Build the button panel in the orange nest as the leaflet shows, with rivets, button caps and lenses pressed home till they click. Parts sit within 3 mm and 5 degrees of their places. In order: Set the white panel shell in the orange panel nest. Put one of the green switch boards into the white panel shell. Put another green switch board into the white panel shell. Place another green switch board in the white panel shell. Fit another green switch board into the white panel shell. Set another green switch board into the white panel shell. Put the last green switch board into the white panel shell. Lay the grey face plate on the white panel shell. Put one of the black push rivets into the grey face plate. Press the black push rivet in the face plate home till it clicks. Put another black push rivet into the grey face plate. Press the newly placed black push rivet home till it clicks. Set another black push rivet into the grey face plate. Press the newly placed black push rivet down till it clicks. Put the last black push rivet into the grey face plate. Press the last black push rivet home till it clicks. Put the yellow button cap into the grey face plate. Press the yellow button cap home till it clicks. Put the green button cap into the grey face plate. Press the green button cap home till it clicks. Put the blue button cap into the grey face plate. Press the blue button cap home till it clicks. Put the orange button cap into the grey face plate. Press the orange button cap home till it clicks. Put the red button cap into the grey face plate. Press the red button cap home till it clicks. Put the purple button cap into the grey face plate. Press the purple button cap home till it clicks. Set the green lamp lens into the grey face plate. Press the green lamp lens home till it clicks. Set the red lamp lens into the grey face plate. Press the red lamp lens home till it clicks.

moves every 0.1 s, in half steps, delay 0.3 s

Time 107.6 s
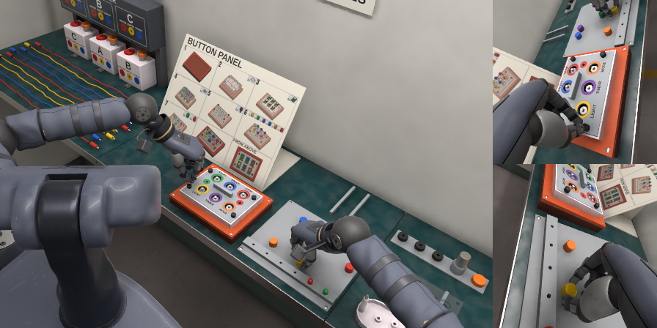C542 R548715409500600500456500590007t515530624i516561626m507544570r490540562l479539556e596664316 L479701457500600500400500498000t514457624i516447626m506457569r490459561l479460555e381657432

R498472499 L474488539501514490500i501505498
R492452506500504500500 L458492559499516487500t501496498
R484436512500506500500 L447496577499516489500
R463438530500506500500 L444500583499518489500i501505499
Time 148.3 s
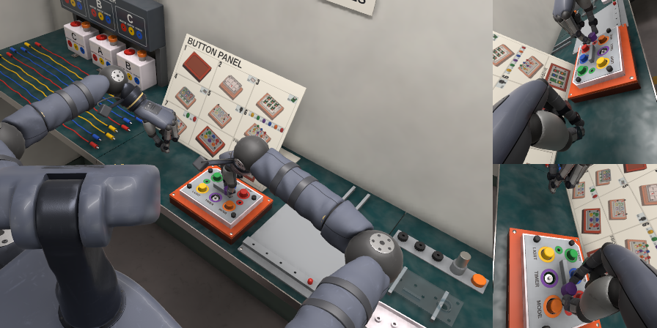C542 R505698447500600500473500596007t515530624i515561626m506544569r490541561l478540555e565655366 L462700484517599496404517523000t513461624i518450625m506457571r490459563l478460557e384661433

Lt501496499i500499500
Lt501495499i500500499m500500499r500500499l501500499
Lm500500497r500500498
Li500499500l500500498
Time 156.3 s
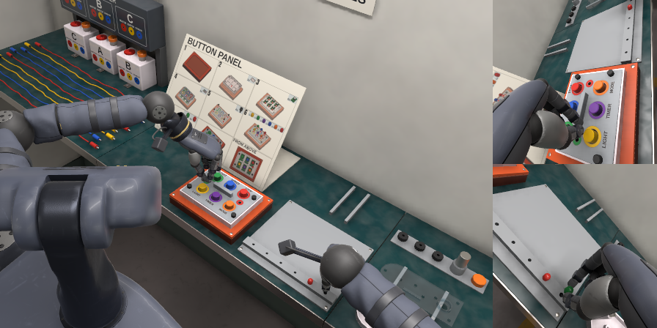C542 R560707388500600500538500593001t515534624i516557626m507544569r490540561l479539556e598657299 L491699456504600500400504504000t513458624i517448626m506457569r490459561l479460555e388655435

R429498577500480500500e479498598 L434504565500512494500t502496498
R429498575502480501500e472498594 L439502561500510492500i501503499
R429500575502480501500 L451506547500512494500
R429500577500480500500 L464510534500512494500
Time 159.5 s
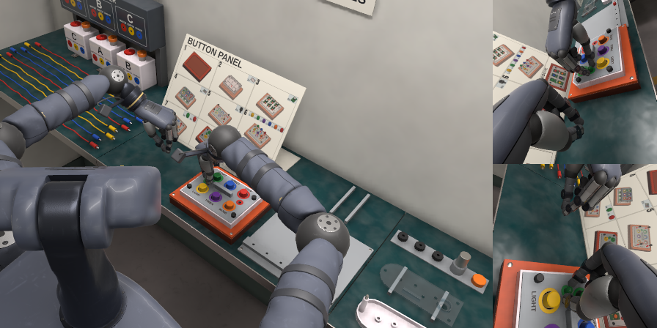C542 R491705464504600502463500593003t515532624i516558626m507544568r490541560l478540555e547659377 L462700484517598495404517523000t513459623i518448625m506457568r490459560l479460555e384661433

Rt500501500m500500502l501498503
R500490500t501500500m500500502r500500502l501499503 L510496492501496502500
R501478498t500499500i500501500m499500502r500500502 L523490483502490507500
R512470485500506500500m499500502r500500502 L540488471502486509500
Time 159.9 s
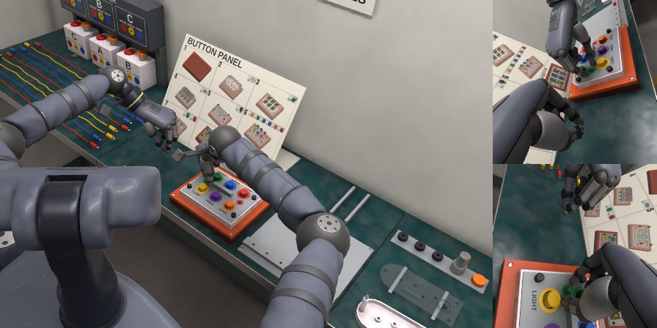C542 R491705464504600502463500593009t515529624i515563626m507544570r490541562l478540556e547659377 L462700484517598495404517523000t513459623i518448625m506457568r490459560l479460555e384661433

R529468466500512500500m500500502r500500502l500500501 L558490459500486508500
R548476448501518502500m500500502e567480466 L571496450500486508500e513482507
R563488434499520502500t500501500r500499501e580484453 L580498446502486509500
R567496424499520502500e577494450 L578500446502488509500
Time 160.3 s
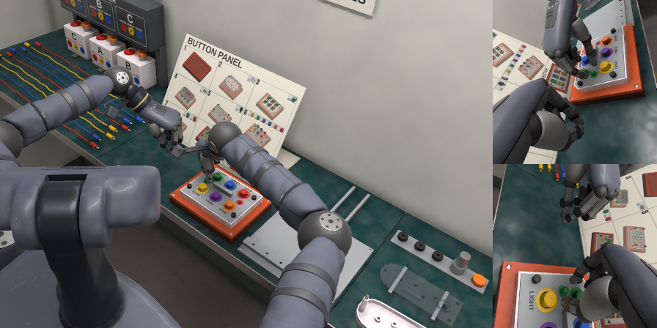C542 R491701462505600502465500594010t515529624i515564626m506544572r490541564l479539559e549657376 L466699481513599497402513517000t513459623i518448625m506457568r490459560l479460555e383660433

R567500424499520502500e575494443 L569504450502488509500
R567502424498520501500 L551510464500486508500
R567500424498520501500 L535512476500486508500
R567500424498522501500 L520510487500490506500
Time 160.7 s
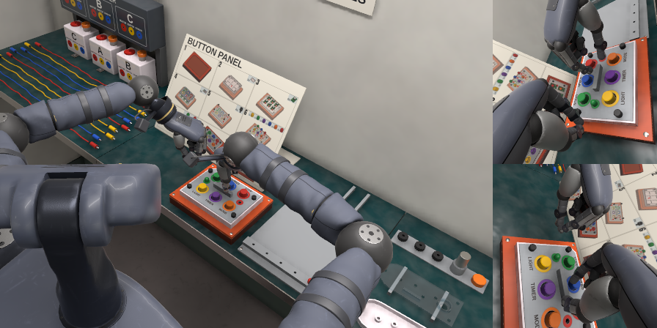C542 R504698449503600502479498598009t515529624i515564626m506543574r490540566l479539560e565653367 L483698469506600499400506507000t513459623i518448625m506457568r490459560l479460555e388655435

R567500424498522499500
R567500424498520499500e552498427
R567500424498520501500e550494420
R567500424498520501500
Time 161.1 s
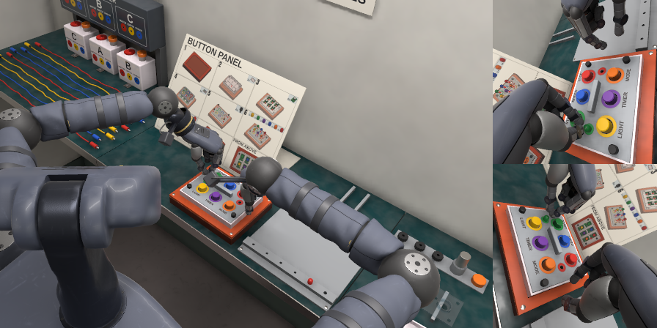C542 R519698432502600501495499600009t515530624i515564626m506543574r490540566l479539560e579653352 L491701463500600500400500498000t513459623i518448625m506457568r490459560l479460555e393654436

R567500424499520502500 Li500502500
R568502427499520502500
R567506426498520499500 Li501502499
R559518433498520499500e519504418
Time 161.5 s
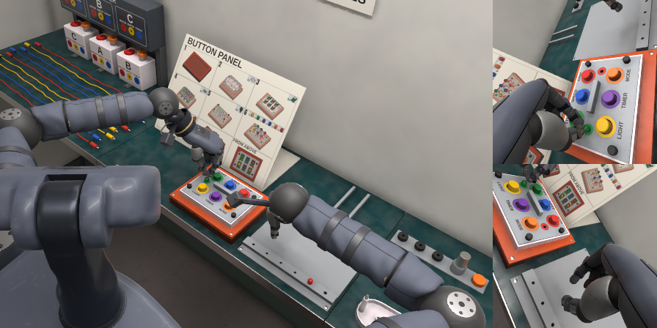C542 R534698415502600501511499599009t515530624i515564626m506543574r490540566l479539560e590653335 L491701463500600500400500498000t513459623i518448625m506457568r490459560l479460555e393654436

R549534445498520501500e514508429
R534540463498520501500 Lt501498499i500499500
R517540482499520502500 Lm500500501r500500501l500500501
R505526495500514500500
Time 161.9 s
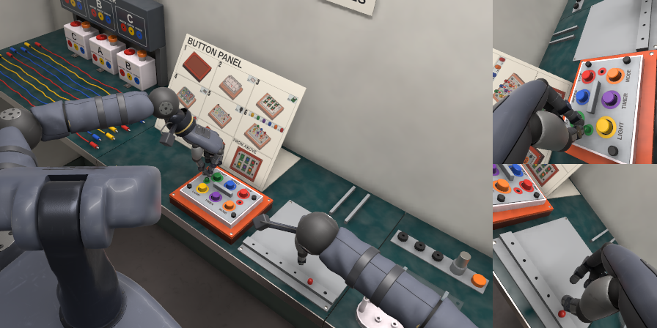C542 R548700399501600501526499596009t515530624i515564626m506543574r490540566l479539560e596654315 L491701463500600500400500498000t513460624i519450625m506457568r490459560l479460555e393654436

R500510500 Lt501496498i500499500
R498500499500502500500 Ll501500500
Lm500500499
R500500500 Lr499500499
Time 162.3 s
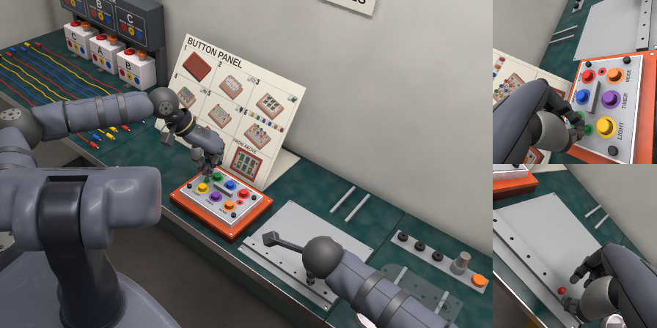C542 R553708393500600500539500592009t515530624i515564626m506543574r490540566l479539560e597658309 L491701463500600500400500498000t513461624i519451625m506457569r490459561l478460556e393654436

R499502502 L500504500l500500499
R499506502 L498510499
R499508502 L498518499
R499508502 L501522498i500498500
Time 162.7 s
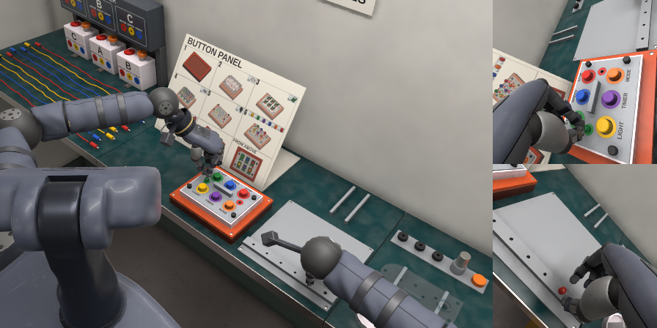C542 R553708393500600500540500592009t515530624i515564626m506543574r490540566l479539560e597658309 L491701463500600500400500498000t513461623i519451625m506457568r490459561l479460556e393654436

R499508502 L501524498i500498500
R500510500 L498530499t502495499i500498500
R501512502 L496532501t502494499i499499500
R501512504t500502500i500497500 Lt502493499
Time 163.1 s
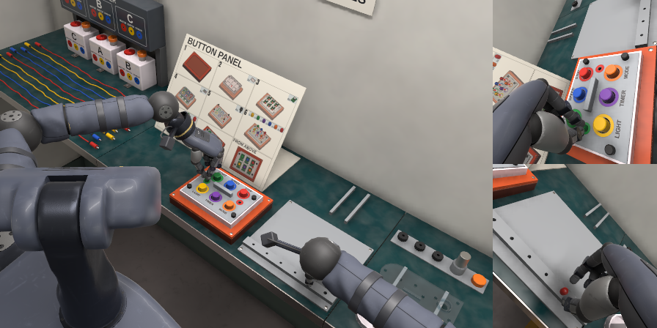C542 R553709394500600500540500592009t515530624i515564626m506543574r490540566l479539560e597659310 L491703463500600500400500498000t513461623i519452625m506457568r490459561l478460555e393655436

R501514504t500505500i500494500 L498518501t503492499i499499500
R501514504 L498502501
R501510504t499505500i500496500 L498490501
R499506502t500504499i501494498m500500499r500500499l500500499 L498480501t503494499m500500501r500500501l500500501
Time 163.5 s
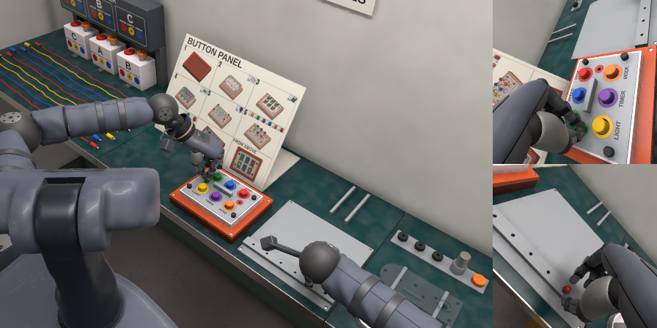C542 R553711393500600501540499592008t515530624i516564626m506543574r490540566l479539560e597660310 L491704463501600501400501498000t512462624i518453624m506457568r490459561l478460555e393656436

Rm500500497r500500498l500500498 L498480499m500500502r500500502
Rt501506498i501495498r500500497l501500497 Li499500500m500500503l501500502
Ri501495499m500500497r500500497 Lt503495499i499499500r500500502l501500502
R500504500498500499500t501505499m500500497l500501498 Lt503495500m500500502r500501502
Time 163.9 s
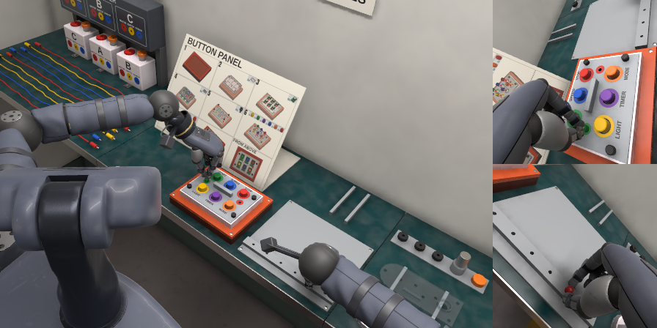C542 R553713394500600500540500592002t515534625i516558626m506543574r490540566l479539560e597661310 L491702463500600500400500498000t512461624i518451625m506457568r490459561l478460555e393655436

Lt503495500i500501500m500500502l500500501
Rm500500498r500501499l500501499 Lt503496500i500499501r500500502l500500501
Lm500500502l500500501
Lt503495498i501503499m500500501
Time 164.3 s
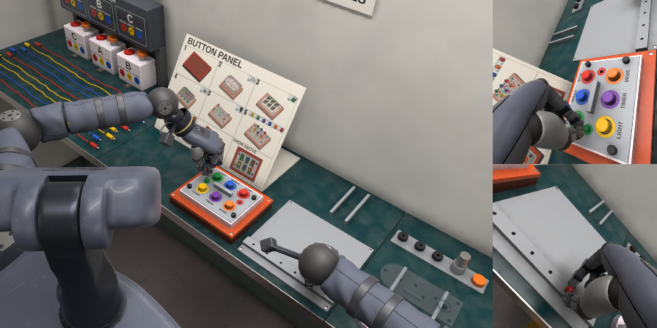C542 R553713394500600501540499592001t515534624i516557625m506544571r490540563l479539557e597661310 L491700463500600500400500498000t512460624i517450625m506457571r490459563l479460557e393655436

Lm500500499r500500499
Ll501500499
R499496498 L494496507501504498500t502497499i499500500m500500499l501500500
R499484498500496500500 L480490515500508494500t502498499i500499500m500500501r500500501
R497464503500490500500 L460486527498512491500t502496499i500501500
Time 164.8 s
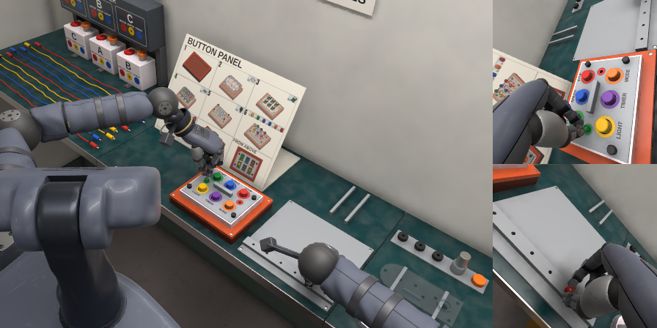C542 R553713394500600500540500592001t515534625i516557625m506544568r491541561l479540555e597661310 L491700463500600500400500498000t513459625i517450625m506457573r490459565l478460559e393655436

R489442512500480500500 L442488539498514491500t502494499i501503499m500500499r500500499l500500499e470504490
R476436529500474500500e499466520 L432494548500514492500t502494499e470506488
R460444552500472500500 L426500553500514492500t502494498i500504498m500500497r500500497l500500498e474510489
R447462569500472500500 L427504551498512491500t502495498i500504498m500500497l500500498
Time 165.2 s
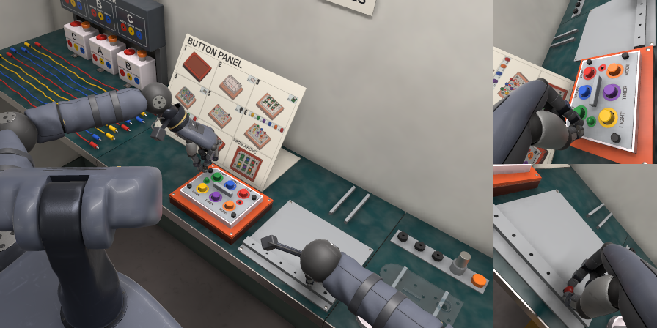C542 R553710394500600500537500593001t515535624i516557626m506544568r491541561l479540555e597659310 L486699466504600499400504503000t513460624i517449625m506457573r490459565l479461558e390656435

R441484578500472500500 L432506548498512491500r500499498
R438494579500472500500 L444506539498514491500i501504499
R438500579499472502500 L460510527500514492500t502496499m500500499l500499499
R438500579502472501500e463496579 L478510515500510494500r500500499
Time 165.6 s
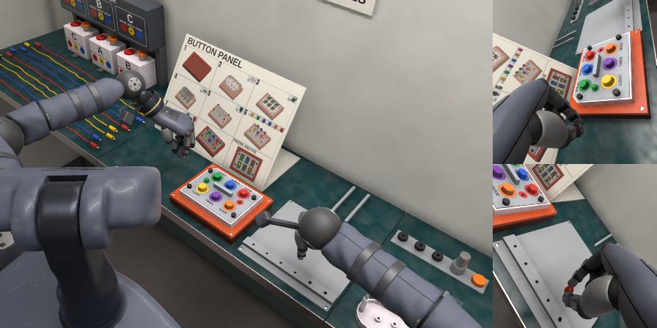C542 R546698402500600500519500598001t515535624i516557626m506544568r491541561l479540555e595653320 L473698476510600498401510512000t513458624i517448626m506457571r490460563l479460557e384658433

R438500579502474501500 L492504506
R438500579500474500500 L499500502500502500500l501500500
R438502579500472500500
R442506574502472501500 L501500498t502497499
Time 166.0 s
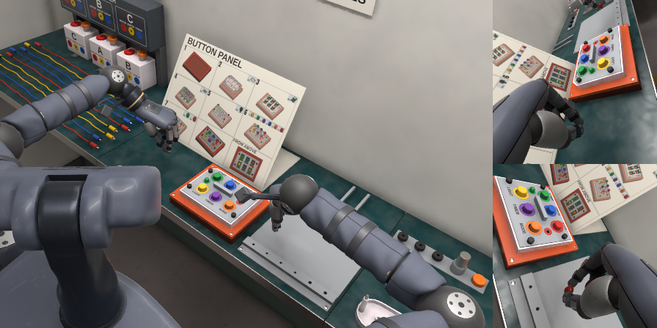C542 R531697422500600500495500600001t515534625i516557626m506544568r491541561l479540555e588653340 L462700484517599496404517522000t513458624i517448626m506457569r490459561l478460555e384661433

R451510564502472501500t501505499i500496499 Li501503499
R466516543502478501500 Lt502497498
R485524519502488501500e486512513
R499520504t501504499i501497499m500500501e500504500
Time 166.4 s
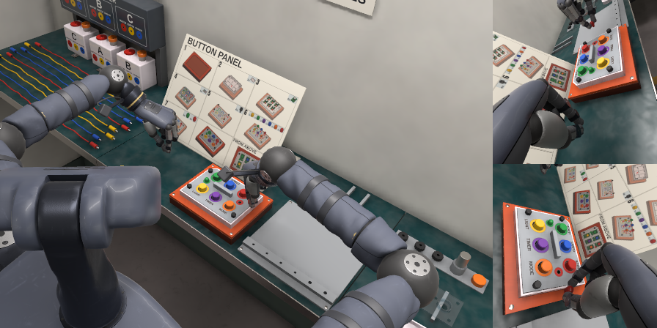C542 R517698440500600499474501597001t515534625i516557626m506544568r491541561l479540555e576654356 L462700484517598496404517523000t513458624i517448626m506457568r490459561l479460555e384661433

R502510499t500503499e502504499 Le500496500
Rt500502499i500497499m500500502r499500501l500499501
hold
Rt500504499
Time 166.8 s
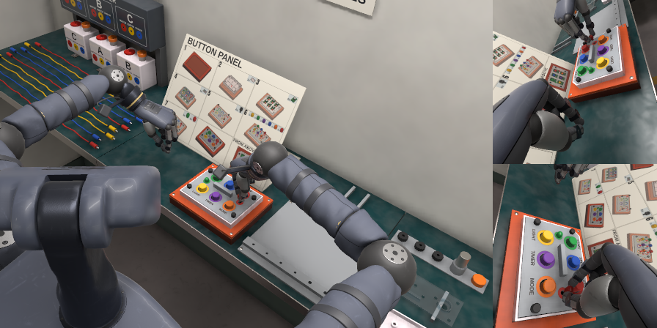C542 R512702446500600500463500593001t516535625i516558626m506544569r491541561l479540555e572656361 L461700484517599496404517523000t513459623i518448626m506457568r490459561l479460555e384661433

R502502499504500501500t500506499i500496499
R502508499515500500500i501495499m500500499r500501499l501500499
R501512498515500500500
R499512498t501504499i501495499
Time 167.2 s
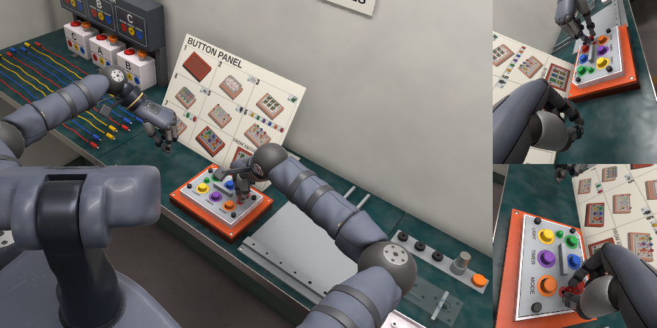C542 R512702446500600500464500593002t516534624i516558626m506544570r490540562l478539556e572657361 L461700484517599496404517523000t513459623i518448626m506457568r490459561l479460555e384660433

R500510500502500501500t500502499i500498499
R500508500t500501500i499500500m500500501r500499501l500500501
Rt500499500i500502500
Rt500497500i500503500
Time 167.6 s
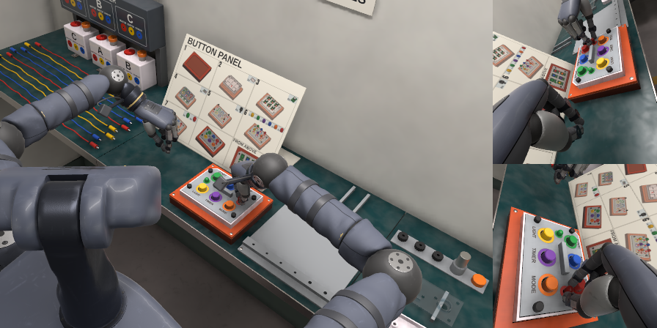C542 R513704446500600508464493593001t516535625i516558626m506544570r490541561l479539556e574659359 L462700484517599496404517523000t513459623i518448626m506457568r490459561l479460555e384660433

Rt500496500i499504500
Rt500494500i499506500m500500501r500500501l500500501
Rt500494500i500504499m500500502r500500502l500500502
Rt500494500i500502499r500500502
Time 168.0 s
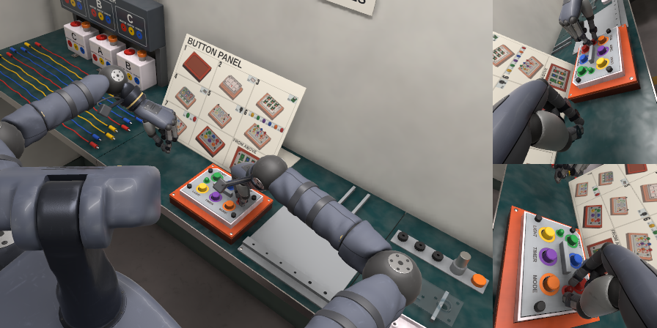C542 R513705446500600508464493593003t515534625i516560626m506544570r490540562l479539556e574660358 L461700484517599496404517523000t513459623i518448626m506457568r490459561l479460555e384660433

Rm500500502r500500502
R500494500t499495500l501500501 L508496494500498500500
R500482500t499496501r500500501 L523492483501494504500
R507468489t500500501m500500501r500500501 L541490469502490507500
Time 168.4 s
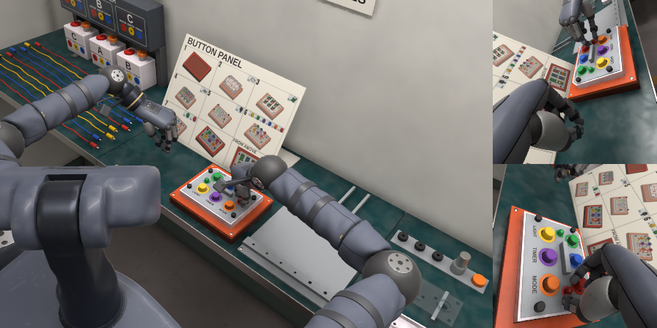C542 R513705446500600508464493593009t515530624i516564625m506544572r490540564l478539558e574660358 L461700484517599496404517523000t513459623i518448626m506457568r490459561l479460555e384660433

R522460473t500503500 L561492454500490506500
R539460452t500493500i499510500 L575494443500490506500t501497499i500502499
R552466435499500502500i500510500e551482437 L584496439500490506500e518484509
R560474427e555486421 L587498436500490506500
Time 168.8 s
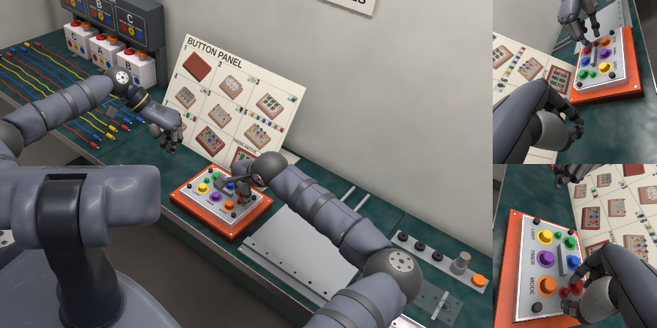C542 R513702445500600508464493593013t515526625i515564625m506544574r490540566l479539559e575658358 L466699481514599497403514519000t513459623i518448626m506457568r490459561l479460555e383659433

R561476423499500502500e553492415 L587500436500490506500
R558478426499500502500e544494416 L585500435500490506500
R555482432499500502500e538496417 L584500437501490504500
R546484442499498502500e526496430 L582500439501490504500
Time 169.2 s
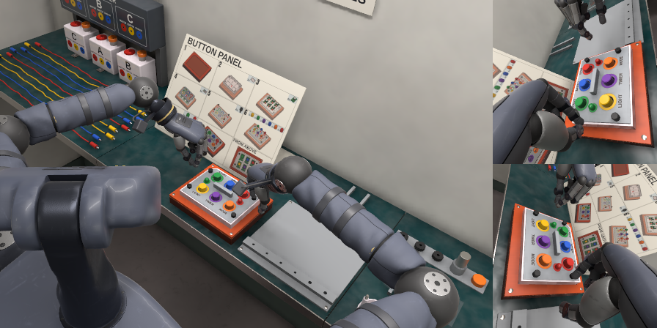C542 R524694432499600508464492593024t515520625i515574625m506544574r490540566l479539559e585655345 L484698467509600498401509512000t513459623i518448625m506457568r490459561l479460555e388657435

R534488457 L577504443500490506500
R521492474498500501500 L563508454500490506500
R509496490 L543512470500492506500
L523512483501494504500
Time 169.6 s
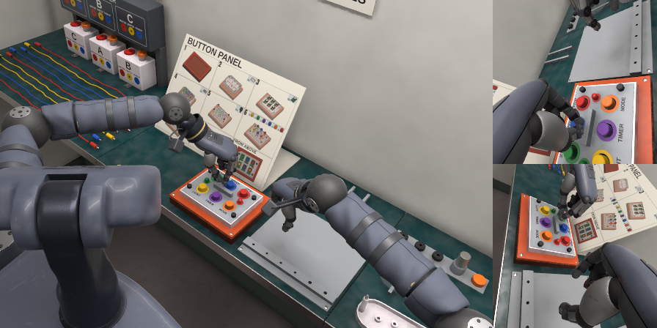C542 R535690417498600509464491593025t515519625i515574625m506544574r490540566l479539559e593654327 L503698453505600499400505504000t513459623i518448625m506457568r490459561l479460555e399653438

R498500501500500500500 L508506494
hold
hold
hold
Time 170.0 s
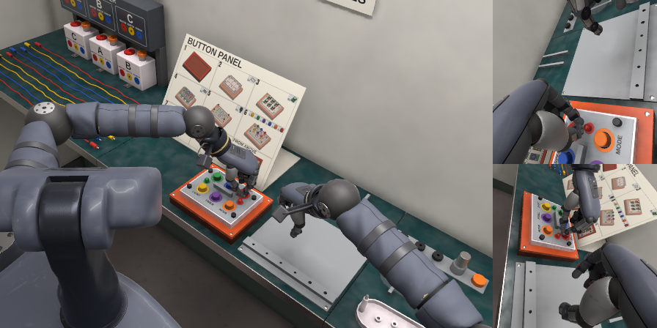C542 R538689413497600508464492593025t515519625i515574625m506544574r490540566l479539559e595653322 L513701446500600500400500498000t513459623i518448625m506457568r490459561l479460555e409651440

L498506499
L496512499
L496518499
L498522499
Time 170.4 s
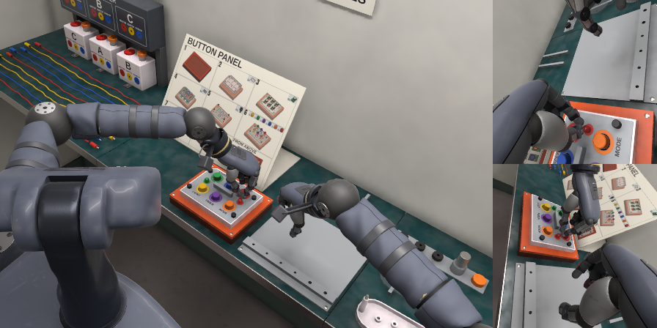C542 R538689413497600508464491593025t515519625i515574625m506544574r490540566l479539559e595654322 L513701446500600500400500498000t513459623i518448625m506457568r490459561l479460555e410651440

L498524499
L498532499t502493498i500506498m500499499r500500499l500500499
L498532501m500499498r500499498l500500498
L498528501i500506498m500500497
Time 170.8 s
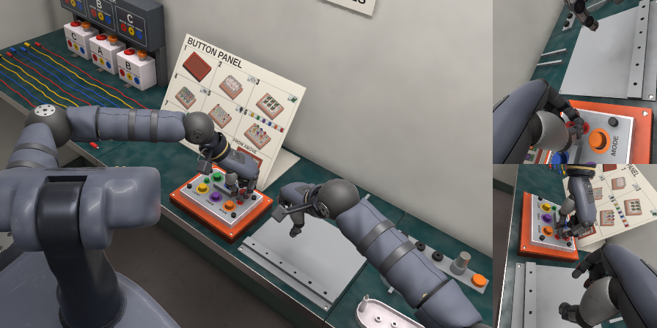C542 R538689413497600508464491593025t515519625i515574625m506544574r490540566l479539559e595654322 L513703445501600500400501498000t513459623i518449625m506457568r490459561l479460555e409653440

L497512503t504492499i501506498m500500498r500499498l500499498
L497496503m500500498
L498486501i501507498
L495478503t503492498e496484499
